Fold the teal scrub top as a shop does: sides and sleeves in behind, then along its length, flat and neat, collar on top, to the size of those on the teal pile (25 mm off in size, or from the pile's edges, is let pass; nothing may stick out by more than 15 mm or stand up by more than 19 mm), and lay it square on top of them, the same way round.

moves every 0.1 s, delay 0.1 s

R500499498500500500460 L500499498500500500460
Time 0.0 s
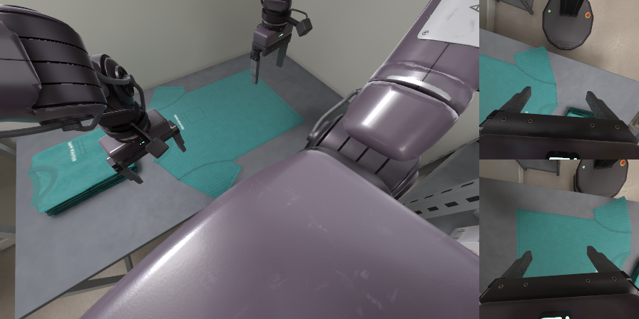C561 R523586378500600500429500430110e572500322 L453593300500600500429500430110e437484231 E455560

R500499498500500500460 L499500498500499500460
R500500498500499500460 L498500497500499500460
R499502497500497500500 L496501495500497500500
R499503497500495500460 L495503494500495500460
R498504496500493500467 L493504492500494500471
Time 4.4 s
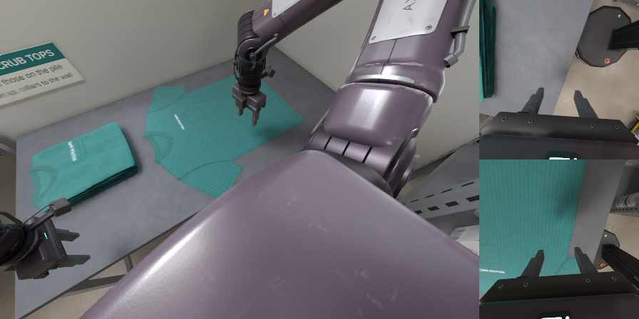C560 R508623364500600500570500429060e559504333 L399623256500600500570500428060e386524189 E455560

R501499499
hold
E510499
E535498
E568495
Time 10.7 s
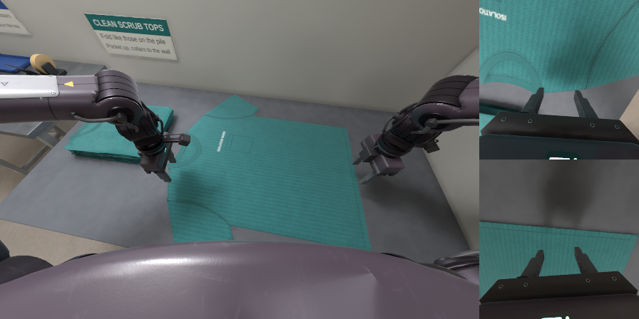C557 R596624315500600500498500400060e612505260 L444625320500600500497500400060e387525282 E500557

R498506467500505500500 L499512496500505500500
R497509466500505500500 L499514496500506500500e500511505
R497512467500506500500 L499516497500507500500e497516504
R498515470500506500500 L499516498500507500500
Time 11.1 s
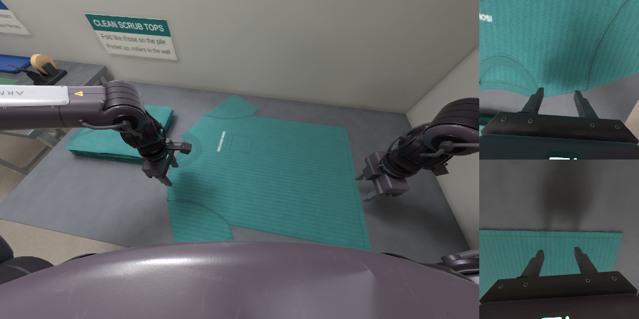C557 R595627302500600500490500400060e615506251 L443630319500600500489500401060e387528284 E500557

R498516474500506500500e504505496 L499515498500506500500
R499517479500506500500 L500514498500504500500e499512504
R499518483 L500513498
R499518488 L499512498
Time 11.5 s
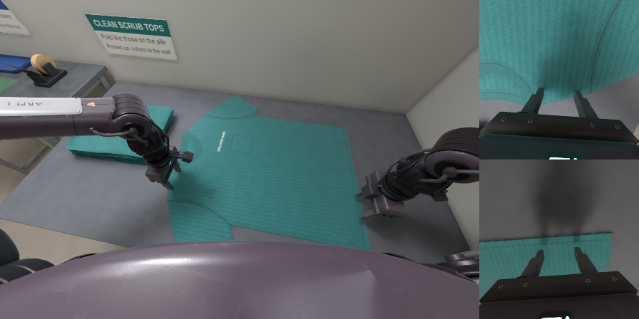C557 R595635292500600500482500402060e618508248 L443637318499600499481499402060e387534285 E500557

R499514492500501500500 L500508499
R500510495 L500504499
R500505498 L499501499
R500501499
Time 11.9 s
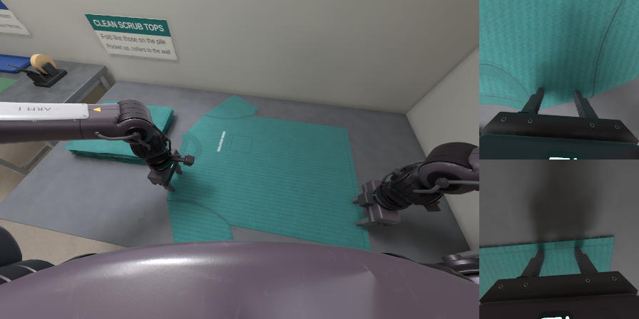C557 R594640289500600500481500402060e620512249 L443640318499600499481499402060e387536286 E500557

L499500499
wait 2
R500500499 L500501499
L500503499
L500504499
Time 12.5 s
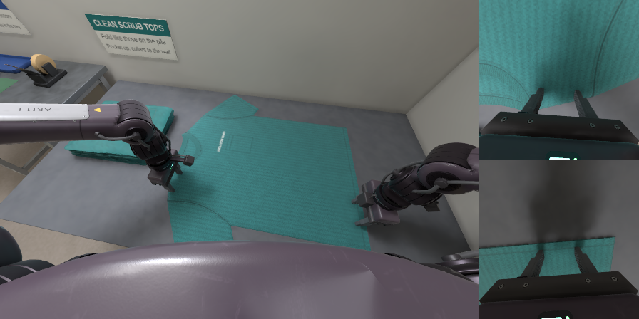C557 R594641289500600500481500402060e620513249 L443641318500600500481499402060e387536286 E500557

R499501499 L500504499
hold
L499503499
hold
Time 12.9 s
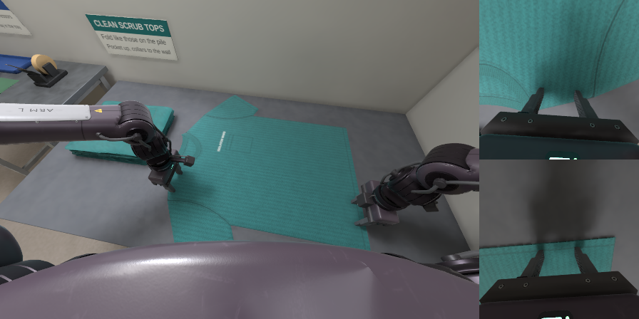C557 R594641289500600500481500402060e620513250 L443641318499600500481500402060e387537287 E500557

hold
R500501499
L500502499
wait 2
R500501499500500500490 L500502499500500500490
R500501499500500500490 L499503499500500500490
R500501499500500500490 L499503499500500499490
hold
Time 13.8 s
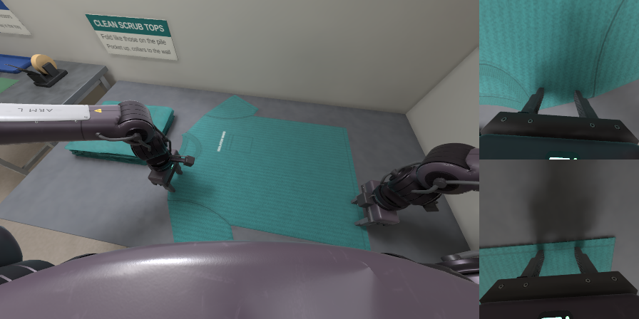C557 R594641289500600500481500402060e621513250 L443641318500600500481500402059e387537287 E500557

L500502499500500500490
R500502499500500499490 L500503499500500501490
R500502499500500499490 L499503498500500500490
R500501498500500500490 L499503498500500500490
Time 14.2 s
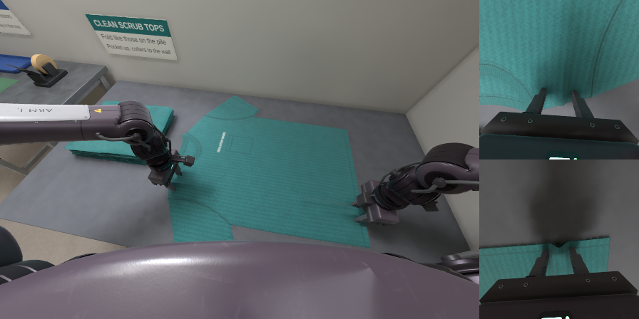C557 R595641289500600500481500402041e621513250 L443641318500600500481500402048e387537287 E500557

L499503499500500500490
R500502499
hold
hold
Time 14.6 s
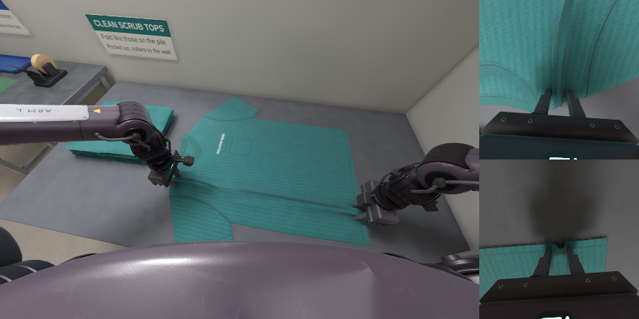C557 R594641289500600500481500402031e621513250 L443641318500600500481500402031e386537286 E500557

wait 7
R500501499500500500490 L499503498499500500490
R500501499500500500490 L499503498499500500490
R500502499500500500490 L499503498500500501490
hold
R500502498500500500490 L500503498500500500490
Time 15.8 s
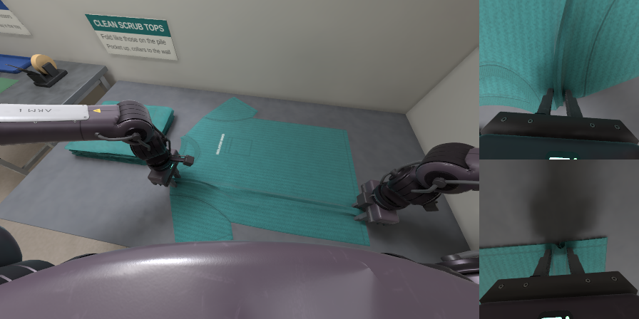C557 R594641289500600500481500402031e621513250 L443641318500600500481500402024e387537286 E500557

R500502498500500500490 L500503498499500500490
R500501498500500500491 L499503498499500500494
R500502498500500500494 L499504498500500500494
hold
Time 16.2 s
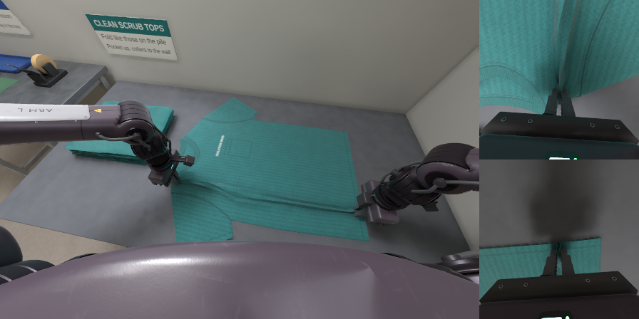C557 R594641289500600500481500402008e621513250 L443641318500600500481500402007e387537286 E500557

L499503498
hold
L499504498
R500501498500500500490
hold
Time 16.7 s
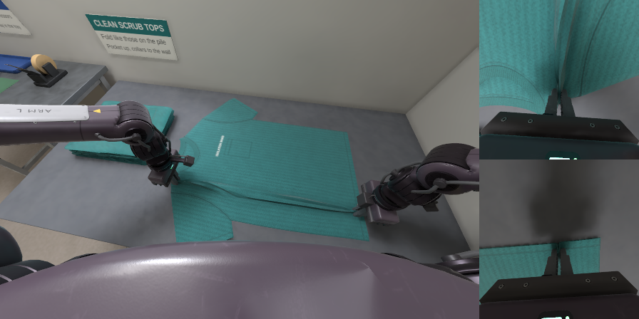C557 R594641289500600501481501402004e621513250 L443641318500600501481501402006e387537286 E500557

R500502499
hold
hold
hold
hold
hold
hold
L499505498
L499504498
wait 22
L499505498
hold
L499504498
hold
hold
hold
hold
hold
hold
hold
hold
hold
hold
R500500499 L499502499
R500497500 L499500499e499504500
R501493500499500499500 L499496500e500503500
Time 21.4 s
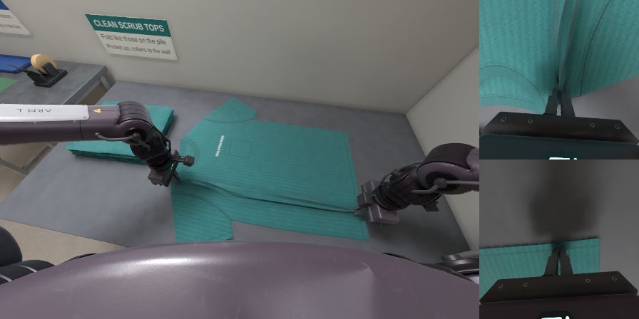C557 R594641289500600501481500402004e621513250 L443641318500600500481500402006e387537286 E500557

R501489501 L499490501
R501485503 L499485503
R501482504 L500483504499500500500
R502481505 L500481506
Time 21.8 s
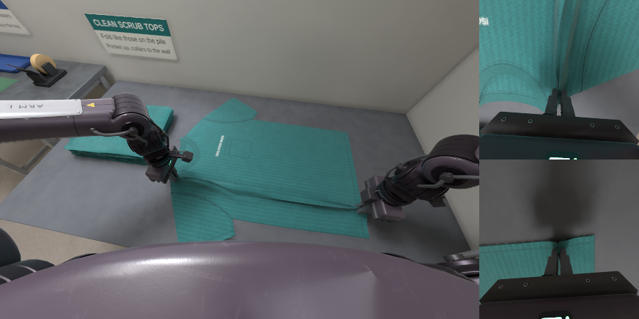C557 R595636291500600500481500402004e619510248 L443636319500600500481500402006e386536285 E500557

R502480508 L501479508
R502478511 L502478510
R503477513 L502477513
R503477516e492490501 L502477516
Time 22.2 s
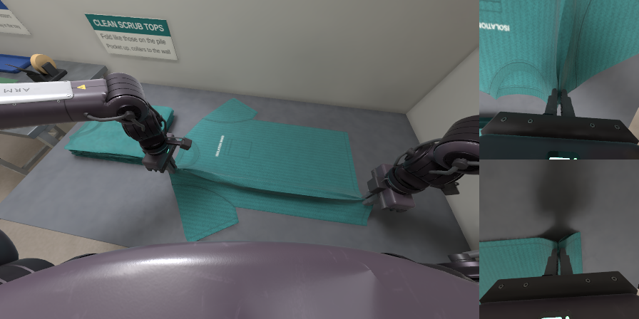C557 R596626295500600500481500402004e616505245 L444627323500600499481499402006e387533285 E500557

R503476518e492490504 L502476518
R503475520e493492505 L504476520e513484508
R504475522e494494506 L504475522e516481509
R505476523e500501507 L504475524e519478508
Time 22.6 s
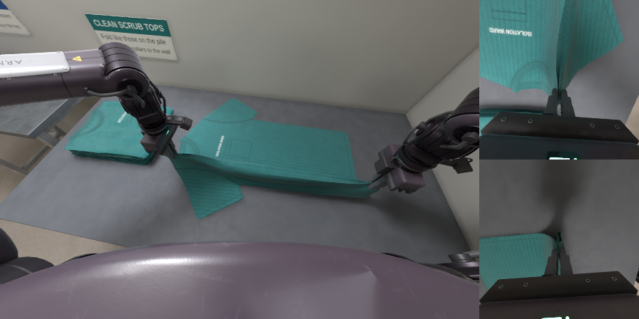C557 R598616304500600500481500402004e613501245 L446617332500600499481499402006e391527287 E500557

R504475524e501503508 L504475524e520479508
R504475524 L504475524e519484508
R504475523 L504476523e521484508
R504476523e496499514 L503477523e523482507
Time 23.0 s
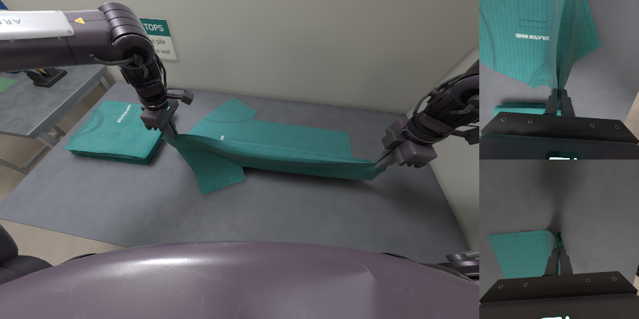C557 R599606313500600500481500402004e611500247 L447607342500600499481499402006e398518290 E500557

R504477523e499503515 L503477523e523485508
R504478522e499504517 L504477523
R504479521e496501518 L504479522e524489508
R504480521e495500518 L503481521e527487507
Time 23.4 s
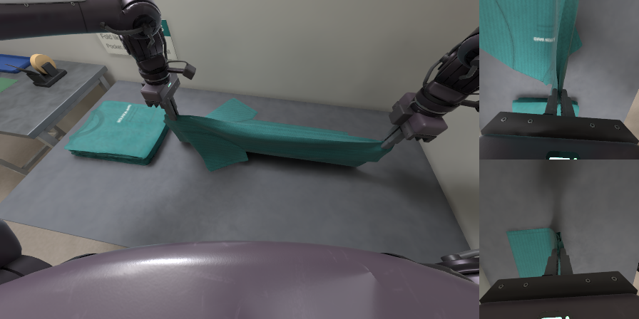C557 R601595325500600499481499402004e610500252 L450596354500600499481499402006e408512293 E500557

R504481520e494500519 L503481520e526490507
R503483519e491498518 L502483518e524495508
R502484518 L502485517
R501486515 L502487516e525497507
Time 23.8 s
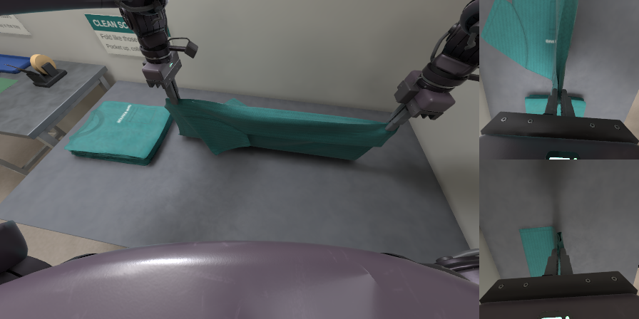C557 R603588334500600499481499402004e608500259 L451588363500600499481499402006e418507295 E500557

R502488513 L502488514e525495505
R502490511 L501490510e521498505
R501492508 L500492508
R500494505 L500495505
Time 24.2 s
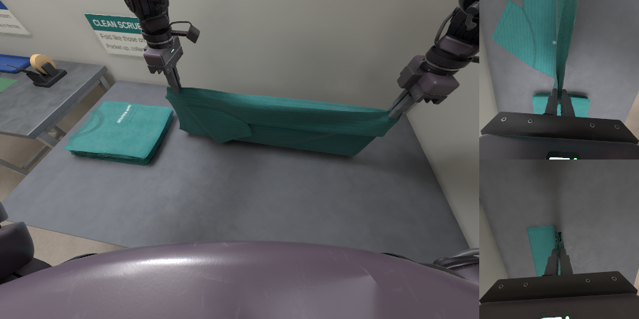C557 R604583340500600499481499402004e603498264 L452583369500600499481499402006e427505296 E500557

R500496503e498503508 L500497503
Re500504507
R499498499
L499499498
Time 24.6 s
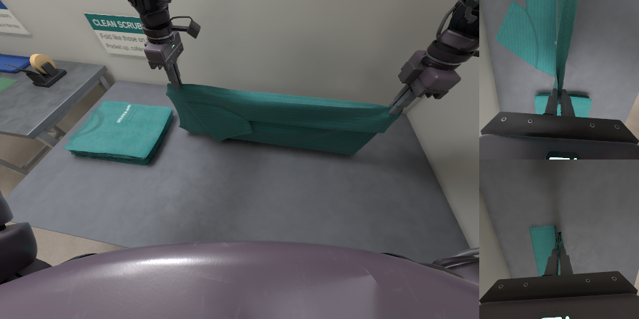C557 R605582342500600500481500402004e603498265 L453582371500600499481499402006e430505297 E500557

hold
hold
hold
L498500498
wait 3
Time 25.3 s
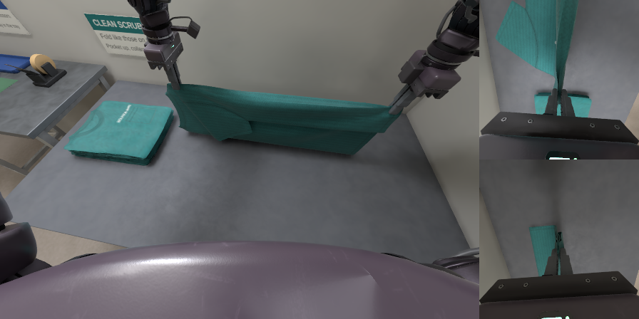C557 R605582342500600500481500402004e603498266 L453582371500600499481499402006e430505297 E500557

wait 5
R499499496 L498499496
R499499493 L498499493
R498499489 L497499489
R497499486 L496499486501500500500
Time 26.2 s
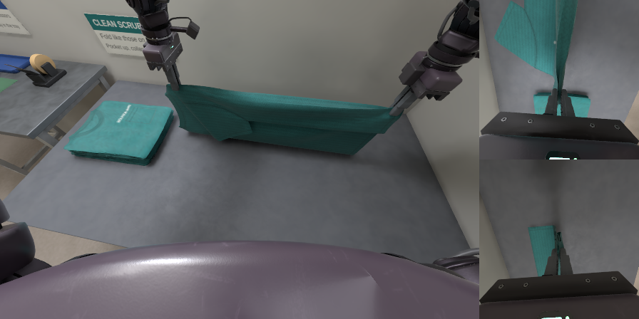C557 R604582340500600500481500402004e603498264 L452582369500600499481499402006e429505296 E500557

R496500483 L496499483
R496500482 L496499481501500500500
R496502481501500500500 L496501481501500500500
R496505480502500500500 L495504481502500499500
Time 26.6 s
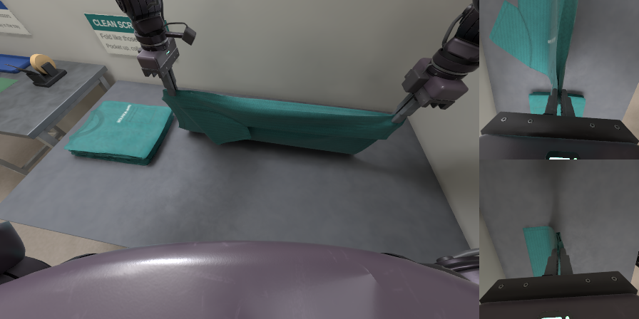C557 R603582333500600500481500402004e607498259 L451582362500600501481500402006e421503293 E500557

R496508480502500499500 L496508481502500499500
R496510481502500499500 L496510481502500500500
R496514483 L496514482502500500500
R497517484502500500500e508507489 L496517483
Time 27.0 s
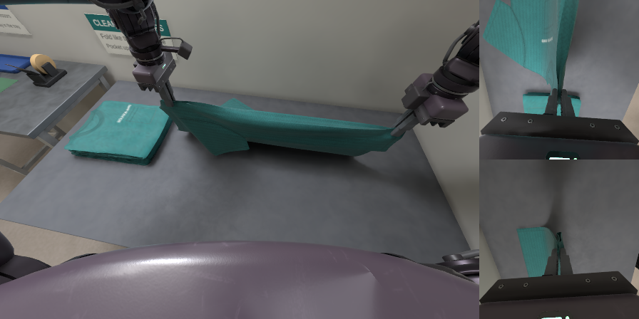C557 R602587325501600503481503402004e613502250 L450586354500600504481504402006e411503288 E500557

R497517486e504503490 L496519485501500499500
R497517487502500500500e505504492 L497519487502500499500
R497516489 L497517490
R498513491501500499500 L498514492501500500500
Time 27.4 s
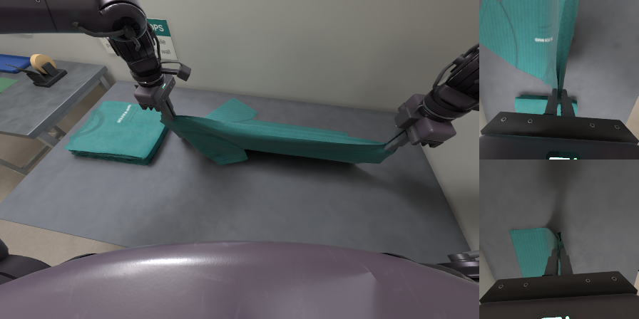C557 R601595320501600506481506402004e616505245 L449595349501600506481506402006e404507286 E500557

R499510494501500499500 L499511494
R499506496 L499507496
R499502497 L498503497
hold
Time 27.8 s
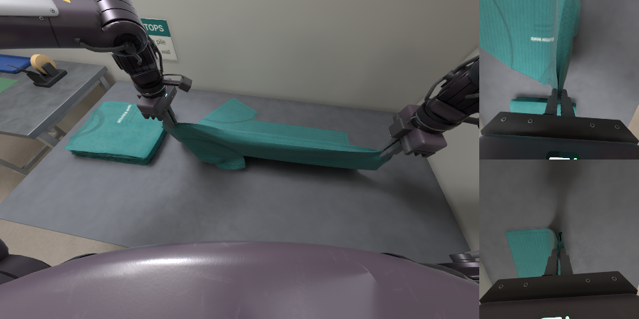C557 R600599318502600506481507402004e618507244 L448599347501600507481507402006e401509286 E500557

hold
R500499499
hold
hold
hold
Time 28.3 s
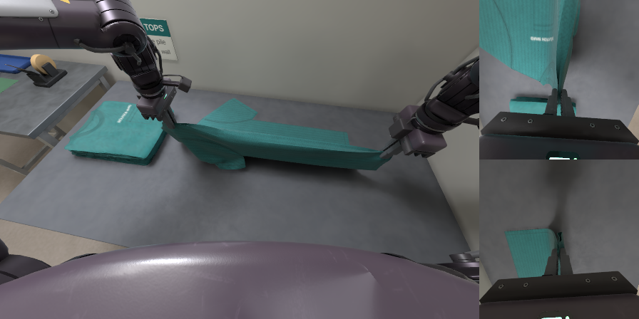C557 R600599318501600506481507402004e618508244 L448599347501600507481507402006e401509286 E500557

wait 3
R500497500 L500498500501500500500
R500495501501500500500 L500496501
R500492502 L500492502
R500490503 L500490504
R501487505 L501488506501500500500
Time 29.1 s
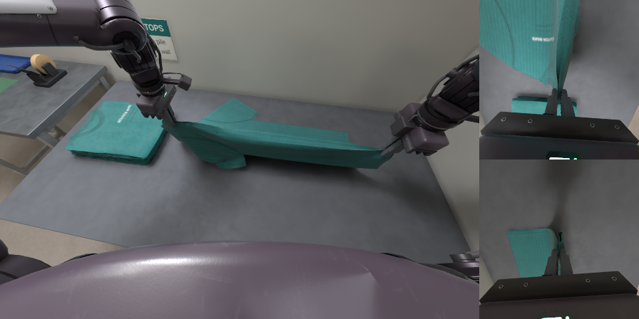C557 R600598319501600507481507402004e618507243 L448598348501600507481507402006e402509286 E500557

R501485508501500499500 L501486508
R501484510 L501484509501500499500
R502484511502500500500 L501483511
R502484512 L502484513502500500500
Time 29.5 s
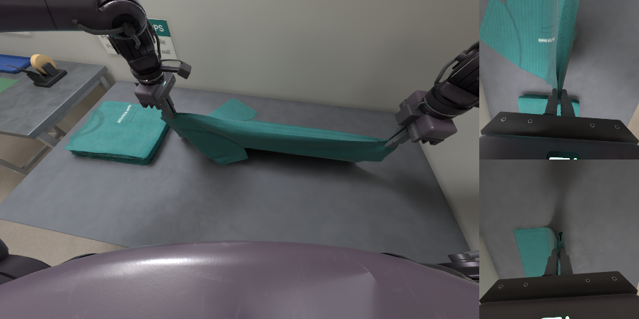C557 R601592323502600508481508402004e615504245 L449592351502600508481509402006e404507286 E500557

R503484514502500500500 L503485514
R503486515 L502486515502500500500
R502487516502500499500 L502488516
R502488518502501499500 L502489518502499499500
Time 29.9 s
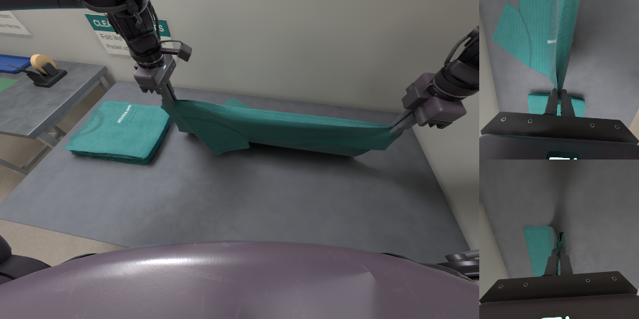C557 R602585329502599510481510402004e612501248 L450585358502599511481511402006e408505287 E500557

R503488519502500500500 L502489519
R503491518502500500500 L503491518502500500500
R503494518503500499500 L503494517503500500500
R503498515503500499500 L502499515
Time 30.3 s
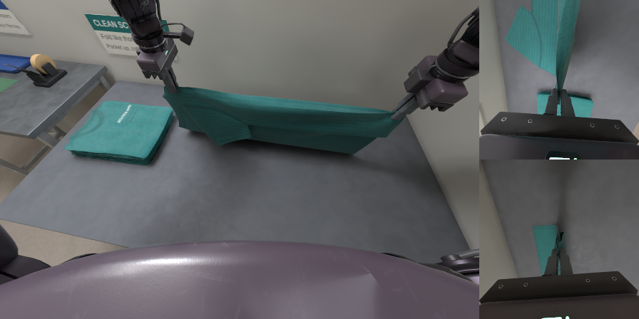C557 R604581337502599512481513403004e609499253 L452581366502599513481513403006e415504290 E500557

R502501513503500500500 L501502513502500500500
R501505511503500500500 L501505511503500499500
R501506508502500499500 L501506508
R500504505 L500505505502500500500
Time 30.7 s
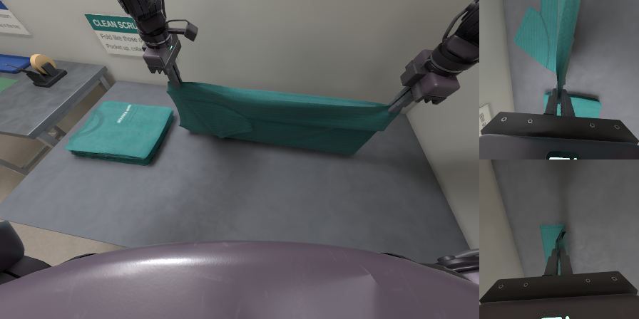C557 R605582344502599516481516403004e608499257 L453582373503599516482516403006e417505293 E500557

R500502502 L500503503
R500501500501500500500
hold
hold
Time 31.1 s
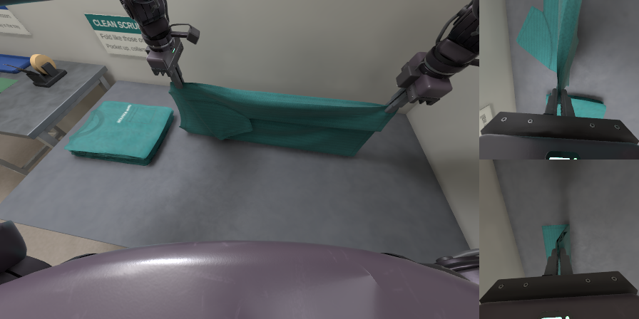C557 R606584346503598517481517403004e608500258 L454584375503598518482518403006e418506294 E500557

hold
L498500499
hold
hold
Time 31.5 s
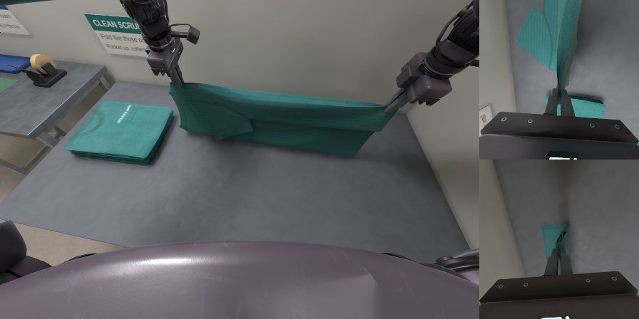C557 R606584346503598517481518403004e608500258 L454584375503598518482518403006e418506294 E500557

hold
hold
hold
hold
L499499499
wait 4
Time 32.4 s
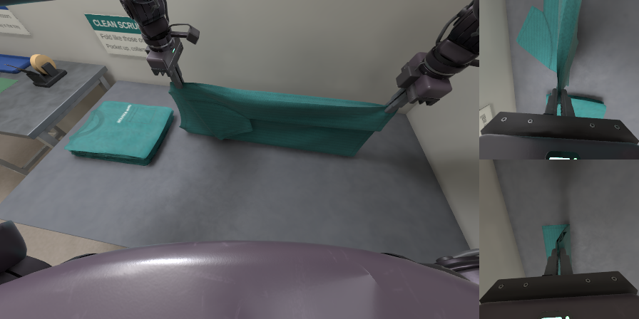C557 R606584346503598517481517403004e608500258 L454584375503598518482518403006e418506294 E500557

hold
R499500498 L499501498
R498503497 L498504497
R498506495 L497507495
R498508493 L497509493
R497509490 L497510490500501500500
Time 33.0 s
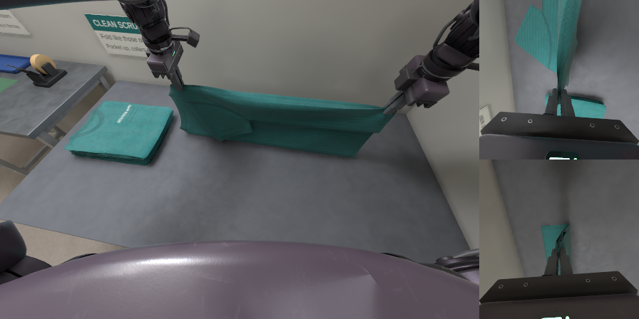C557 R605586345503598517481517403004e609501258 L453586374503598518482518403006e417507294 E500557

R497510487 L497510487e489508500
R496508483 L496508483e486508498
R495506480 L495507480
R495507477 L495507478
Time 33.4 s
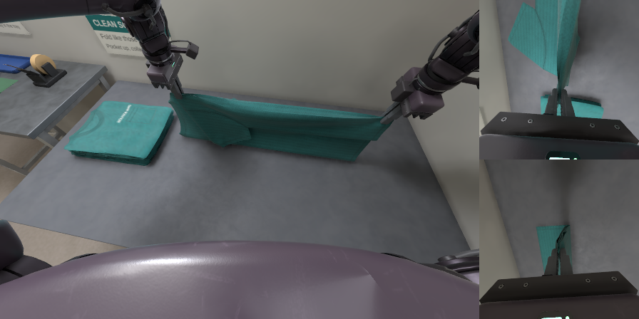C557 R604590340503598517481518403004e612503254 L452590369503598517481518403006e411509293 E500557

R496508477 L495508477
R496510478 L495510478
R496511480 L496512480
R496511481 L496512481
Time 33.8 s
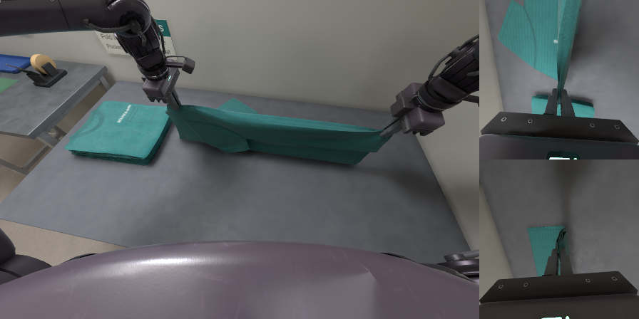C557 R602594331503598517481518403004e617507248 L450594360503598518481518404006e403511289 E500557

R497512482 L496512481
R497511483 L496512483
R497510484 L496512485
R498509487 L497510488
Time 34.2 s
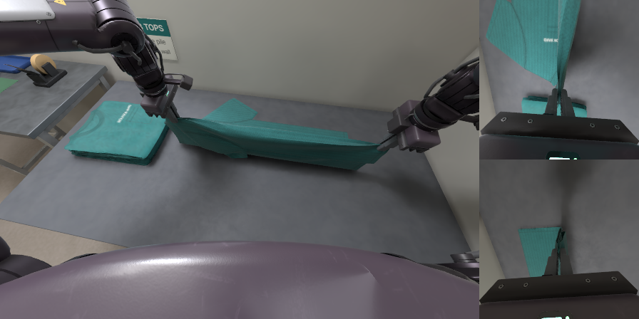C557 R601599324503598517481518403004e620511242 L449599353503598518481518403006e398513286 E500557

R498508489 L498508490
R499506492 L498506492
R499503495 L498503495
L499501497
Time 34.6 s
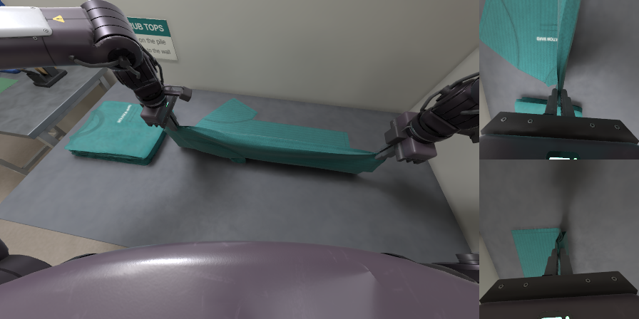C557 R600604319503598517481518403004e622513239 L448604348503598517481518403006e395515285 E500557

hold
hold
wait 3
L499499500
hold
